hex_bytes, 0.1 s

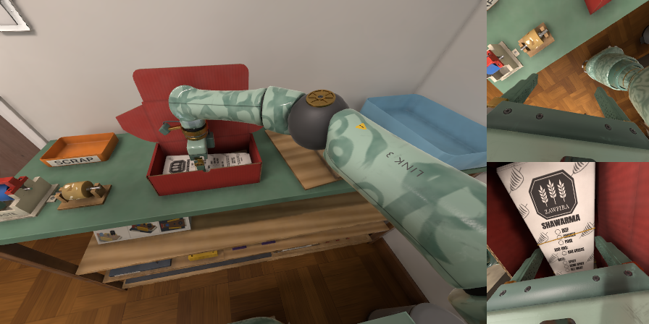R -130 402 382, 0 100 1, -16 -1 99, 101. L -412 219 157, 8 100 5, 82 -3 -57, 110. Base. Head -10 46. Camera 448, 0 72 70, 100 0 0

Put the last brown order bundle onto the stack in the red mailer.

8057FC762800800800161800800800800800800000800800800800800
